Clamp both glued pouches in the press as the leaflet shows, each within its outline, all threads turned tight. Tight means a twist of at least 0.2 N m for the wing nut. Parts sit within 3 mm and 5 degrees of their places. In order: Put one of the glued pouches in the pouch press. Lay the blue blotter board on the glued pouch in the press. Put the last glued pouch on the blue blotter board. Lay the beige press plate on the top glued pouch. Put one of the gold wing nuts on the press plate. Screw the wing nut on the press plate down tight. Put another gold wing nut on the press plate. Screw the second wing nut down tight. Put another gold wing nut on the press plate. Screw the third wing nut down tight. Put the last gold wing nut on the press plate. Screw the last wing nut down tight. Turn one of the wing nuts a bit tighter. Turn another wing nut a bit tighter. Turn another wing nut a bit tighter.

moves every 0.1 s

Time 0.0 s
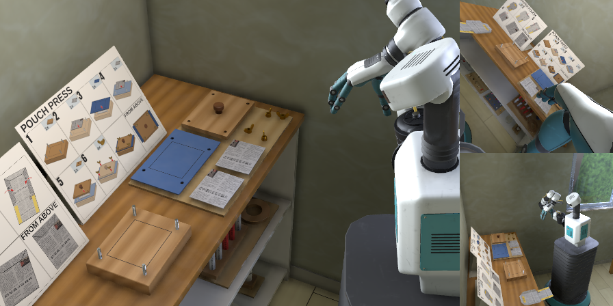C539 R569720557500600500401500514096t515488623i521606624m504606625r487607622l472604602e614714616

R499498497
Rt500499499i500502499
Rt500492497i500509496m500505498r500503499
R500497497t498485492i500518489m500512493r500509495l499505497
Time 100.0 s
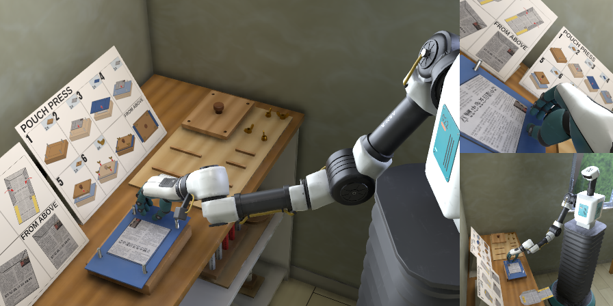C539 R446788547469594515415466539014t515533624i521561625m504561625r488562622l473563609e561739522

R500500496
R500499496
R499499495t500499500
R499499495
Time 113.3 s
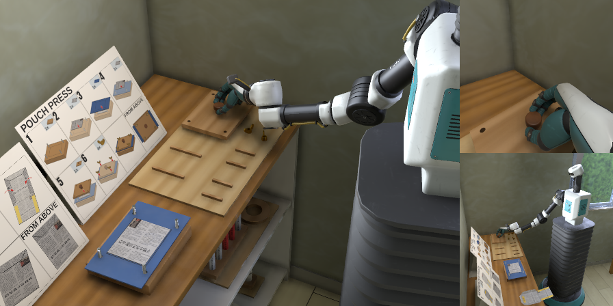C539 R488791663439579511494482598025t515526624i524565626m506566625r490540562l479539556e581736587

Rt502520495i498488497m500491497r500500497l500500498
Rt502520494r500500497l500500498
R501494499t502521494i498487496m500490496l500500498
R501489499r500501497l500501498
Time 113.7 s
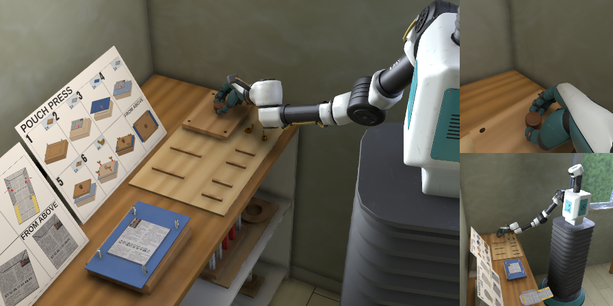C539 R488790663439579511495483598025t515526624i524565626m507565625r490540559l479539553e581736587

R501482499t502522494l500501498
R501476499m499490496
R500469498r499501499l500501499
R500463497500501500500
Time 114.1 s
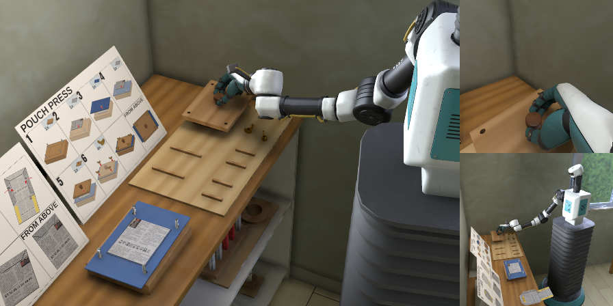C539 R488780662439579511495482598025t514525624i524564626m506565625r490541557l478541551e585737588

R499460491500503500500
R497460482500507499500r500502499
R496466473500510499500
R496475467500513500500
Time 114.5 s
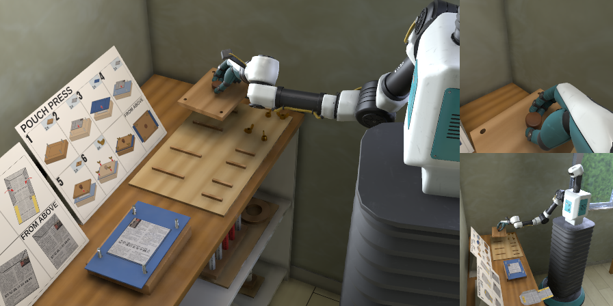C539 R487766655441579517505483598025t514525624i524564626m506565625r490543556l478541551e586738586

R498484468500513500500
R499489473501511500500
R499493483501507500500
R500496492t504522493l500501500
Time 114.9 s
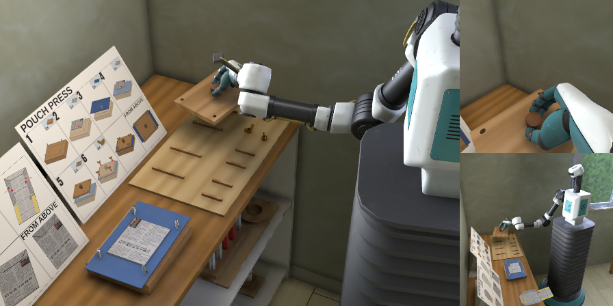C539 R487763646444579525518482597025t514525624i524564626m506565625r490543556l478541551e582741577

hold
R501498499
hold
B499502505
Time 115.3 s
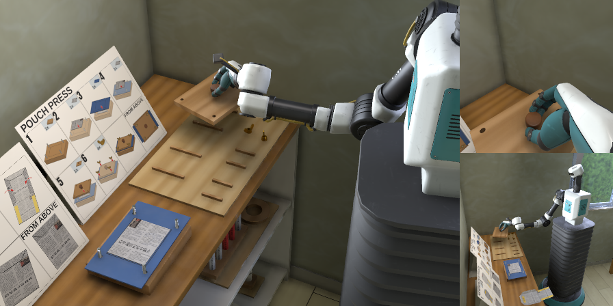C539 R487763646444579525519482597025t515525624i524564626m506565625r490543556l478542551e582741577

B497507519
B495514537
B493519550
B492520551
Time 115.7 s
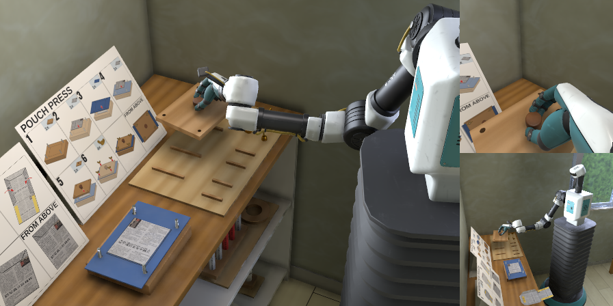C539 R472763626442579519507482598025t515525624i524564626m506565625r490543556l478542551e576741569

B494517542
B497510525
B498506515
B498508522
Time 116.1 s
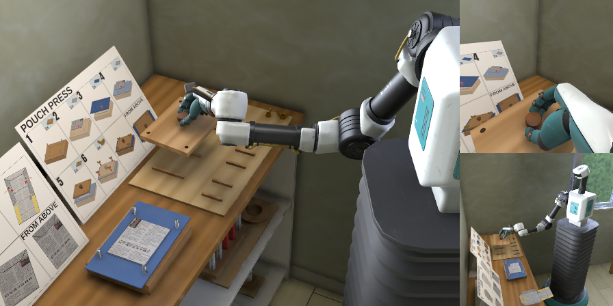C539 R464763612440579515500482598025t515525624i524564626m506565625r490543556l478542551e571741562

B497515538
R500495494 B497520549
B496521551
B497517541
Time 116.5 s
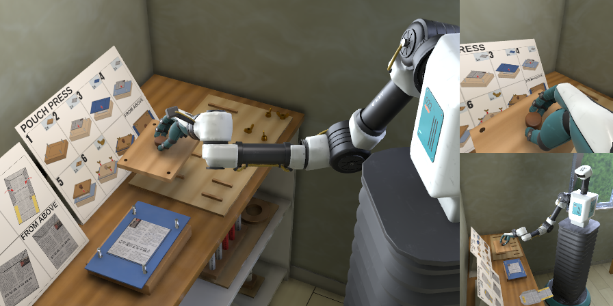C539 R451763582439579506487482597025t515525624i524564626m506565625r490543556l478542551e564742550

B498510523
B500505514
B500508523
B500515539
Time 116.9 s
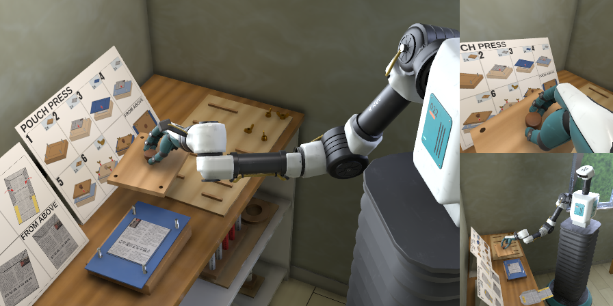C539 R445764572439579501480483596025t515525624i524564626m506565625r490543556l478542551e561741544

B500521550
B500522550
B500517540
B500509521
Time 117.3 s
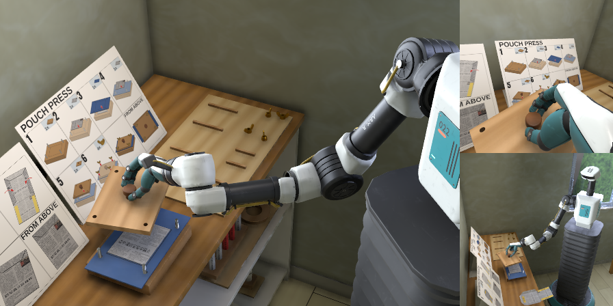C539 R437762539439579495468481593025t515525624i524564626m506565625r490543556l478542551e555741529

hold
hold
hold
hold
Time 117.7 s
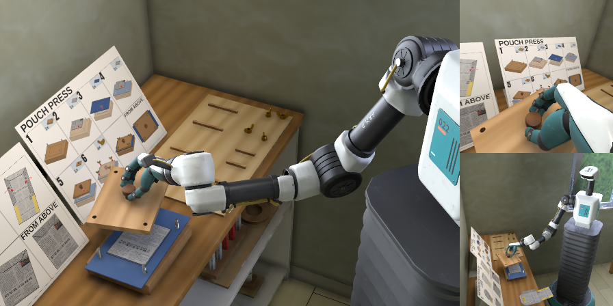C539 R437763542439579494468482593025t515525624i524564626m506565625r490543556l478542551e554741529

hold
hold
hold
hold
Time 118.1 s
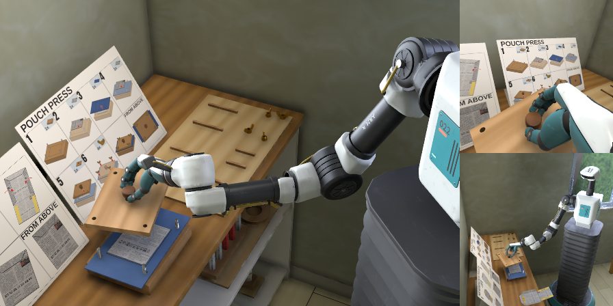C539 R437763540439579494468482593025t515525624i524564626m506565625r490543556l478542551e554741528

R504499492500504501500
R507502482500509501500
R509511474500513501500
R510519473500514500500
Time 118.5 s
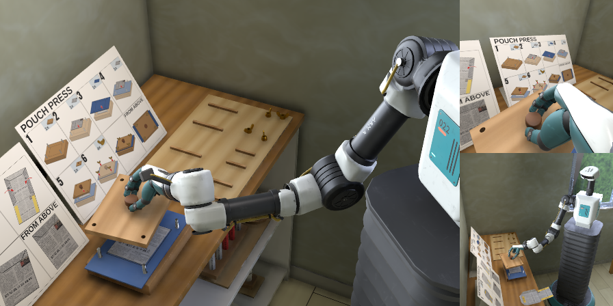C539 R440767534438578502481482596025t515525624i524564626m506565625r490543556l478542551e554742520

R510523478500512500500
R509520486500509500500
R506512494500505500500
R503502498
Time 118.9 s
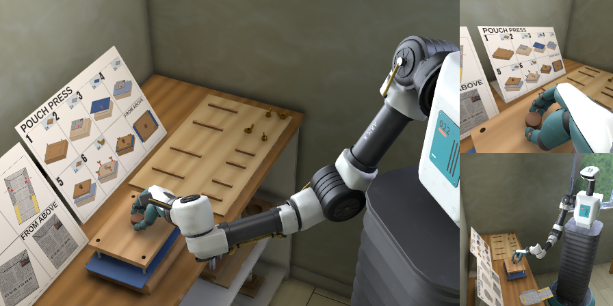C539 R442774529439578509492482598025t515525624i524564626m506565625r490543556l478542551e553742512

hold
R502497499
hold
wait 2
R502498499
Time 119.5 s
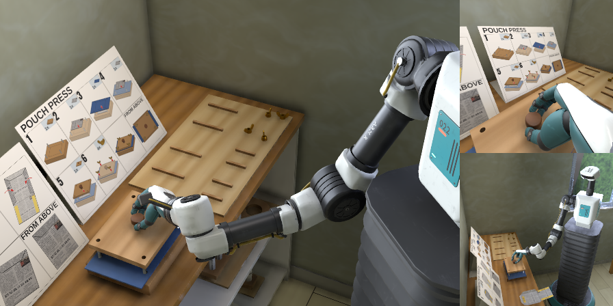C539 R442774529439578509492482598025t515525624i524564626m506565625r490543556l478542551e553742512

Rm500491497
hold
hold
R499500499498500500500
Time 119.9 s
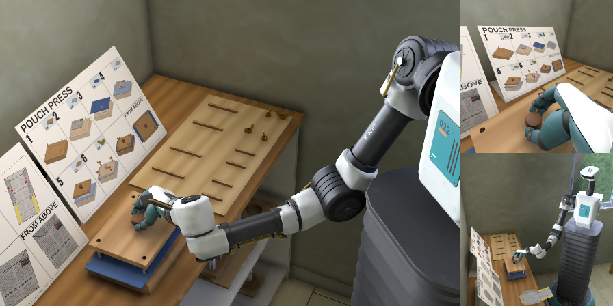C539 R442775529439579509492482598025t515525624i524564626m506565625r490543556l478542551e553742512

R498503499497500499500
R499503499498500499500
R500503499
R501502499499500500500
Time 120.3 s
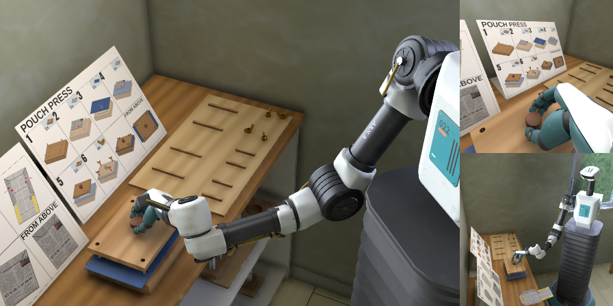C539 R441777528440580507491485598025t515525624i524564626m506565625r490543556l478542551e552741512

R501501499
hold
hold
hold
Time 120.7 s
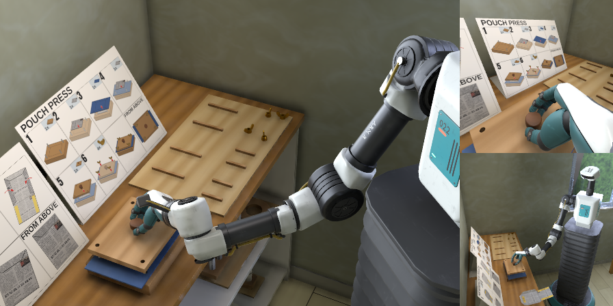C539 R441778528440580506491486599025t515525624i524564626m506565625r490543556l478542551e552741512

R502504499
R502510499
R502511499
R501506499
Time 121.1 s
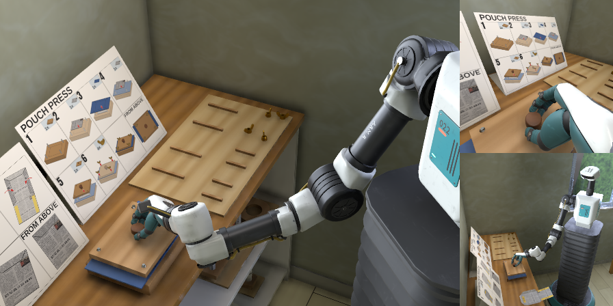C539 R441782528440580506491486599025t515525624i524564626m506565625r490543556l478542551e552741511

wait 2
R501498500
R501498500
hold
Rt503517496i499490497m500493498
Rt501506499i500497499m500498499
Rt500499500i500501500m500501500
Rt500497500i499503500m500503500
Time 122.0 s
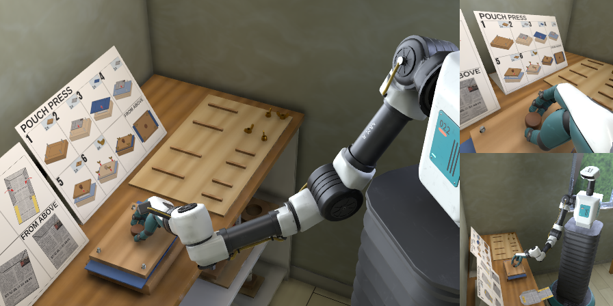C539 R441783528440580506491486599027t515524625i525565626m506566625r490543556l478542551e551741511

Rt500496500i499505500m500505500
Rt500490500i499514500m500512500r500498503l501498503
Rt500493500i500511500m500509500r500499503l500499503
Rt500497500i500506499r500498506l500499504
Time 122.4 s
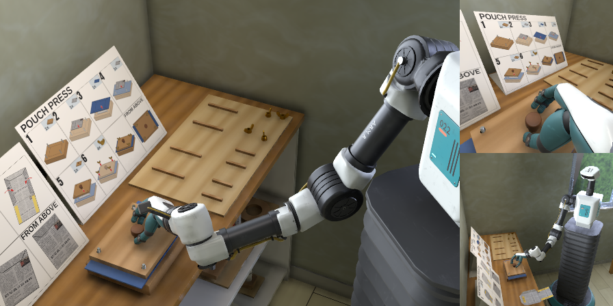C539 R441783528440579506491486599047t515516625i523577626m506576625r490542558l478541553e551741511

Ri500500499r500499504l500499502
Rl500500502
Rr500500502l501498503
R501499499r500500502
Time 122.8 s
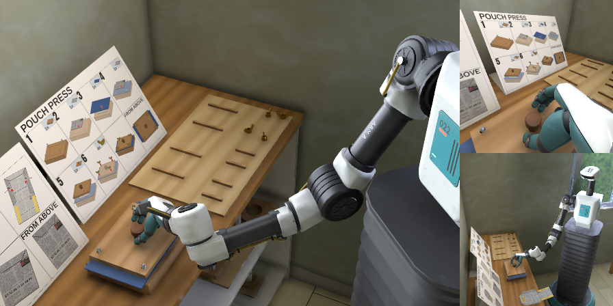C539 R441783528440580506491486599047t515516625i523577625m506577625r490541563l478539557e551741511

Rr500500502l501499503
R501498499r500500502
R501496499
R501485499r500499501
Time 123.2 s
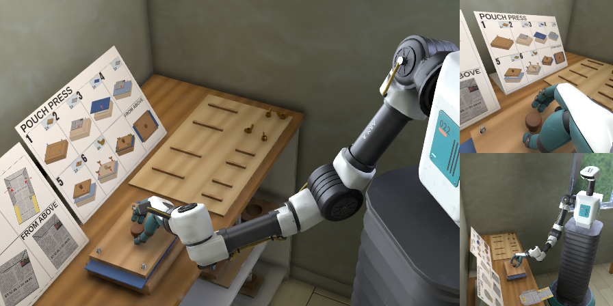C539 R441782528440580506491486599047t515516625i523577625m506577625r490541565l479539559e551741511

R501473500
R501468500
R502472500
R502483499
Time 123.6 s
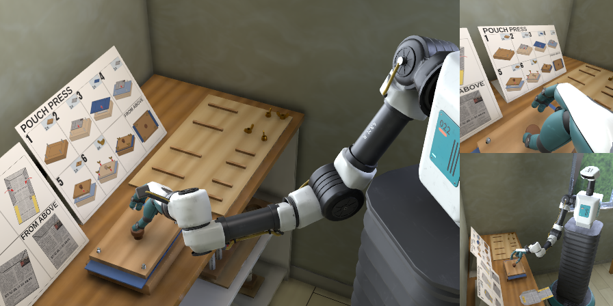C539 R441771528440579506491486599047t515516625i523577625m506577625r490540566l479539559e552741512

R501493499
hold
hold
R506498511501503498500t500506500i500496500m500495500
R512497525501507496500
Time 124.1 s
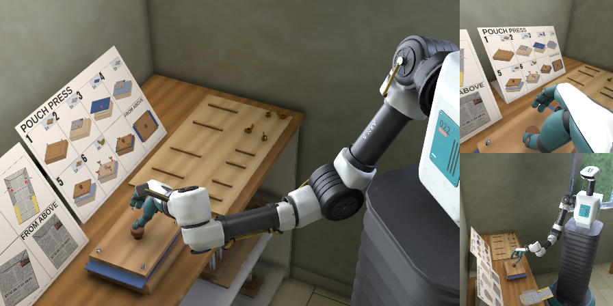C539 R442771530441580507493485599044t515517625i523576625m506576625r490540566l479539559e552741513

R519495537501510494500t500505500i500496500m500495500
R524494544501511492500t500505500i500496500m500495500
R528491545500511491500i500496500
R530490545499511490500i500496500
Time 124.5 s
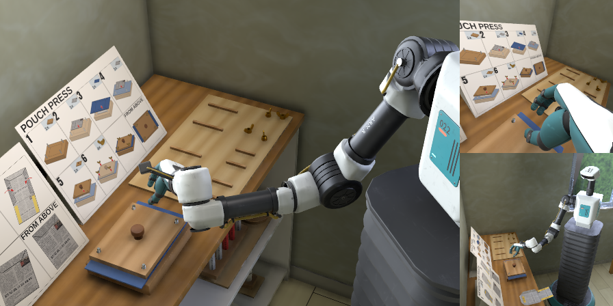C539 R451769548451586516506485599031t515524625i523571625m506569625r490540566l479539559e553741523

R532493545498509490500t500505499i500498500m500497499
R533499546497507492500t500501500i500499500m500499500
R532507546497505496500
R530512547498504499500
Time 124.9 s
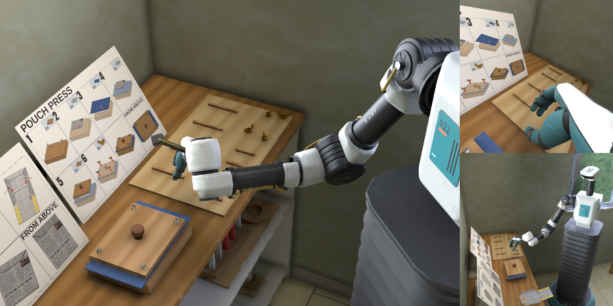C539 R465769567462591517515488598027t515526625i523569625m506568625r490540566l479539559e559740541

R528515546499504501500m500501500
R528515546499504501500
R528514545500504501500
R529513546500504501500
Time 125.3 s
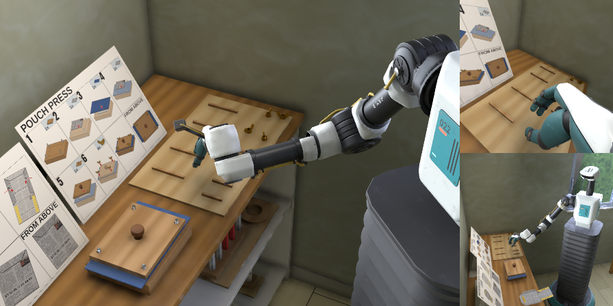C539 R476776587462591518520489597028t515526625i523569625m506569625r490540566l479539559e570735560

R529512546500504501500
R530509546499505500500
R531508546499505499500
R531506546499505499500
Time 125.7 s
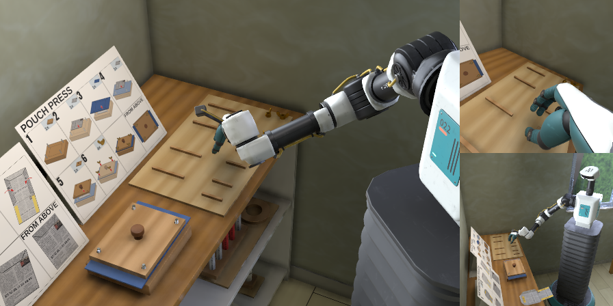C539 R488782607462591519526491596028t515526625i523569625m506569625r490540566l479539559e578722577

R531504546499506498500
R532502546499506497500
R532501546499506496500
R532501545498506494500
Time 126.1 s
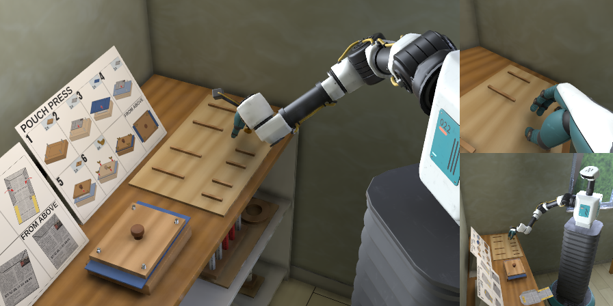C539 R500784624466592520533491594028t515526625i523569625m506569625r490540566l479539559e581705589

R533500544497505492500
R535499544496504491500
R536499542495502490500
R537500540493500488500
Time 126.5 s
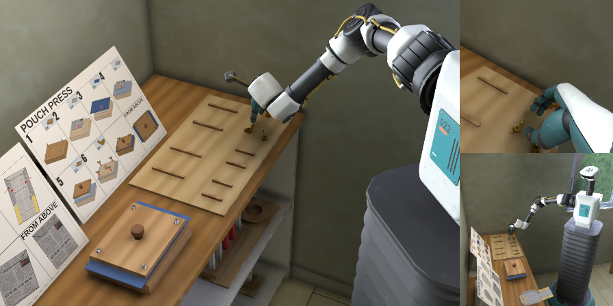C539 R516786646480597516538493592028t515526625i523569625m506569625r490540566l479539559e577690595

R540502536492498487500
R540503531491496488500
R535503524492495490500
R526501516493495493500
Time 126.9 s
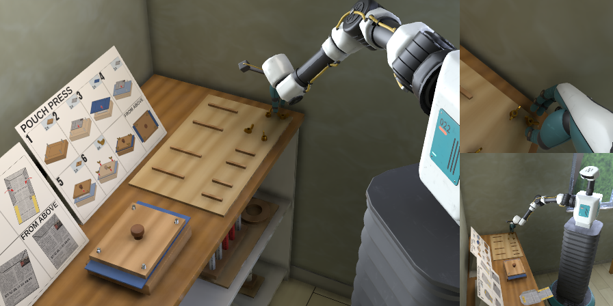C539 R532788660496600503532498595028t515526625i523569625m506569625r490540566l479539559e578689596

R514499506
R505497500
hold
hold
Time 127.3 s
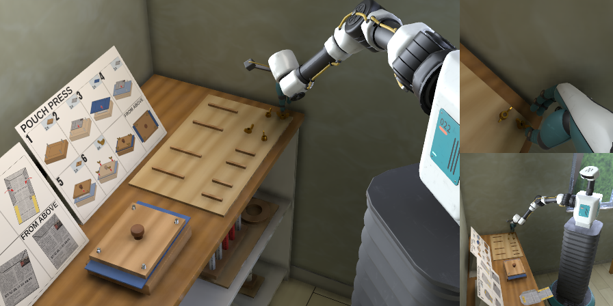C539 R535789662499600500530501595028t515526625i523569625m506569625r490540566l479539559e578689596

hold
hold
hold
R500495497
hold
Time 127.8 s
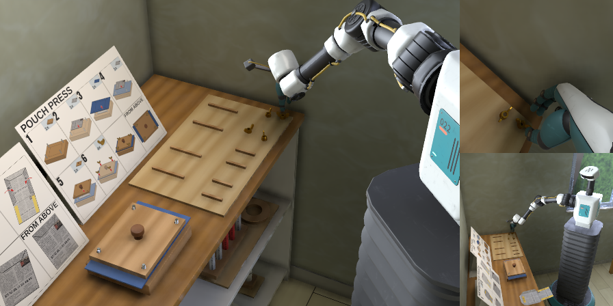C539 R535789662499600500530500595028t515526625i523569625m506569625r490540566l479539559e578689596

hold
hold
R492492498502499499500
R485488497504498499500
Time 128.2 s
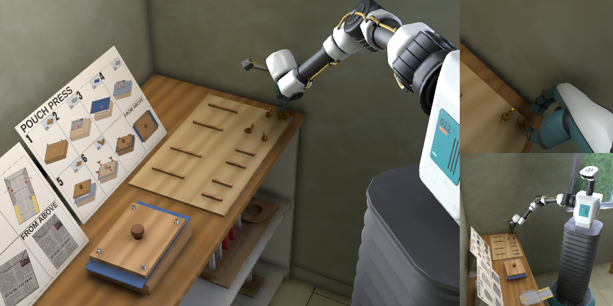C539 R533788662499600502529499596028t515526625i523569625m506569625r490540566l479539559e578689596

R488489496502499498500
R497494495499500498500
R507500496498501500500
R512504498498501502500
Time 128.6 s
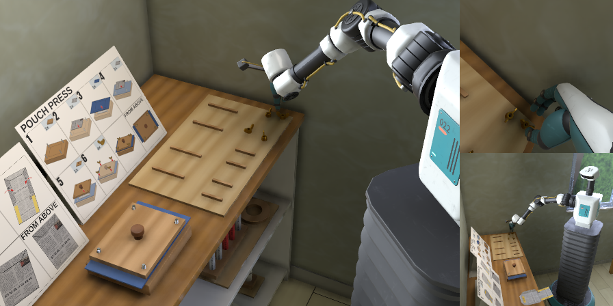C539 R532788661501600501529499596028t515526625i523569625m506569625r490540566l479539559e577689595

R510503498
R505499498
R501497498500500500500
hold
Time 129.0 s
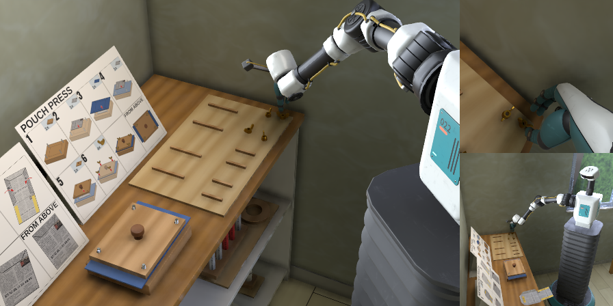C539 R534789661499600500530500596028t515526625i523569625m506569625r490540566l479539559e578689596

hold
R500504498
R500512498501499500500
R501517496
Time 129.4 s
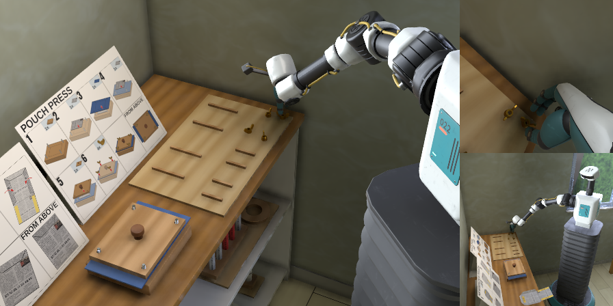C539 R534793661500600500529500596028t515526625i523569625m506569625r490540566l479539559e580696593

R501515496
R500512497
R500507497
R500503497
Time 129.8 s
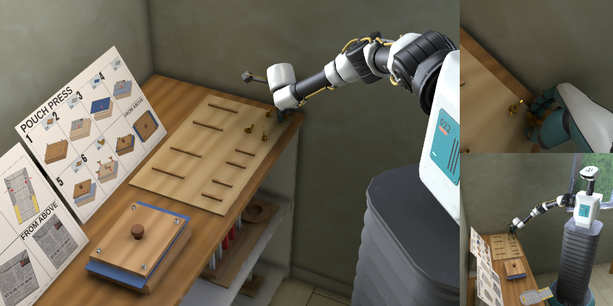C539 R534798661499600500529500596028t515526625i523569625m506569625r490540566l479539559e579706589

hold
hold
hold
Rt500506499i500496500m500495500
hold
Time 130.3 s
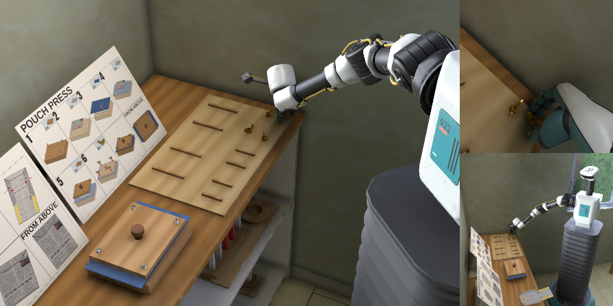C539 R534798661499600501529500596023t515528624i523566625m506566625r490540566l479539559e579707588

Rt500505500i500496500m500495500
Rt500503500i500496500m500495500
Rt500503500i500496500m500495500
Rt500504500i500496500m500495500
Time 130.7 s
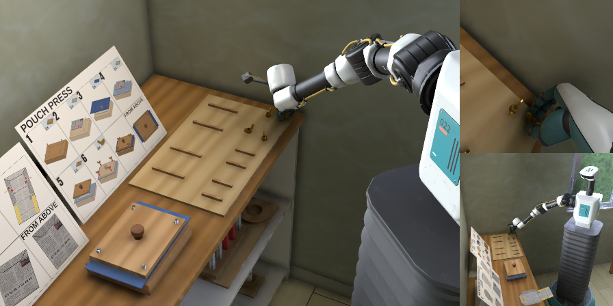C539 R534798661499600501529500596013t515533624i523561625m506560625r490540566l479539559e579707588

Ri500496500m500495500
Rt500501500i500496500m500499500
Rt500499500i500496500
Ri500495500m500501499
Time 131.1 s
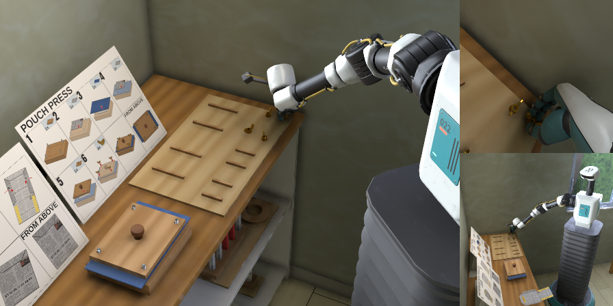C539 R534798661499600501529500596011t515533625i524557626m506559626r490540566l479539559e579707588

Rt500504499i500499500m500497499
R501497498t501510498i499499499m500495499r500501498l500501498
Rt501508498m500496499r500500497l501500497
Rt500508498i499498499r500500497l501500497
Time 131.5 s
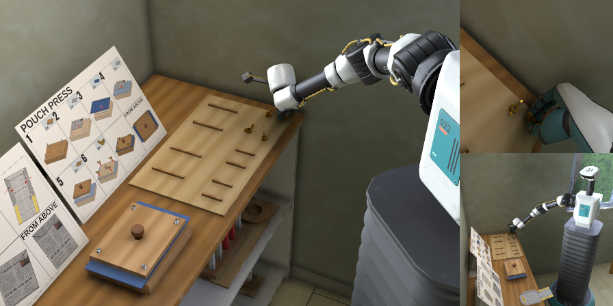C539 R534798661499600501529500596008t516535624i523558625m506558626r490540564l479539557e579707588

Rt500508498i500496499m500496498r500500497l501500498
Rt500509497i500496498r500500497l500500498
Rm500495498r500500497l500500498
Rr500500497l500500498
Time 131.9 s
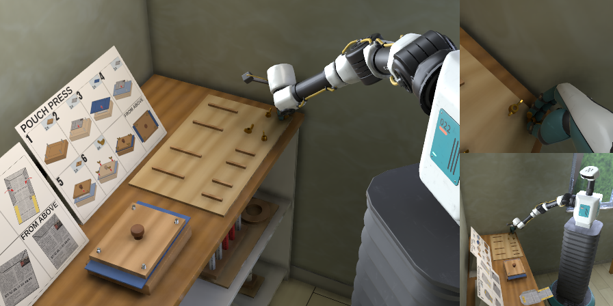C539 R534798661499600501529500596008t516535624i524557625m506558625r490540560l479539554e579707588

Ri499497499r500501497l500501498
R500493498
R500486498
R500479499t500508498r500501498l500501498
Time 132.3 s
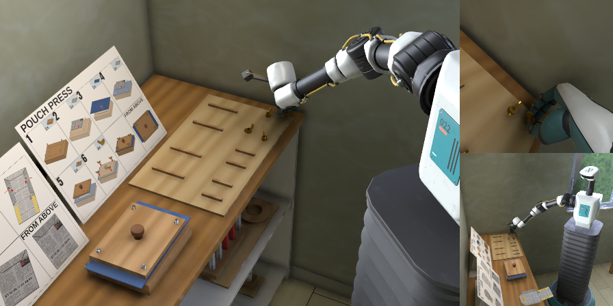C539 R534796661499600501529500596008t516535624i524558625m506558626r490541558l479540553e580704590

R498473498
R496471495
R484474485501498500500i499496499m499494497r499502499l500501500
R470479474502495500500t500510497l500501500
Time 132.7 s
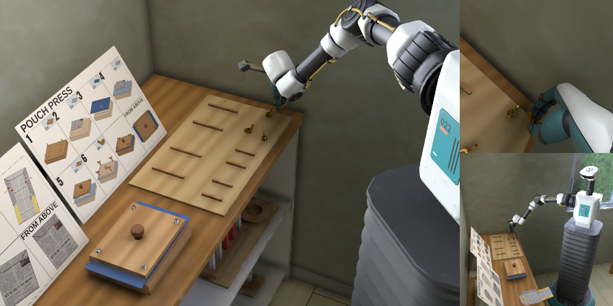C539 R529787658499600502527499596008t516535624i523557625m506558625r490543556l478542551e576686596

R460484466503494500500t500509497
R457488463504493500500t499508498m500495498
R457488463503493501500
R459486464503493501500t500509497
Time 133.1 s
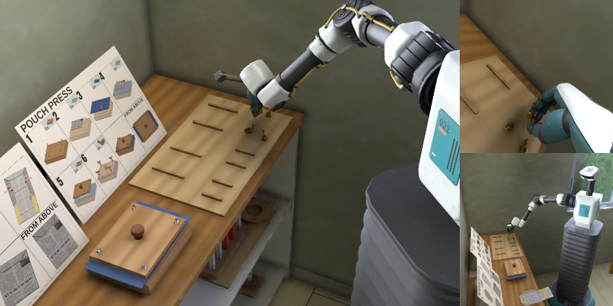C539 R511782643498600507517494598008t515535625i523557625m506558625r490543556l478542551e572686595

R460484462502493501500t500508497i500497499
R461483461501493500500t500509497m500494497
R462481460500493499500t500508497
R464481459499492498500t500509497
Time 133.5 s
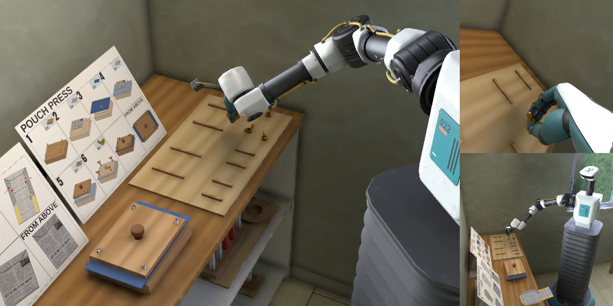C539 R495775627498600508507492599008t515535624i524557625m506557625r490543556l478542551e571697592

R466482457497491497500t500508498
R468482456496491496500m500495498
R469482455495490496500
R471482454494489495500
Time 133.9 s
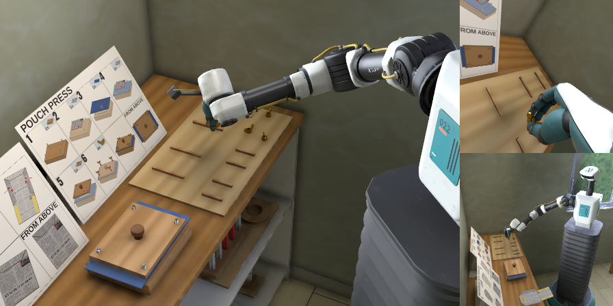C539 R482768609503600502493498600008t515535624i524557625m506558625r490543556l478542551e565710583

R473482452494487495500
R475483452494486495500
R475483452493485496500
R476483451493484496500
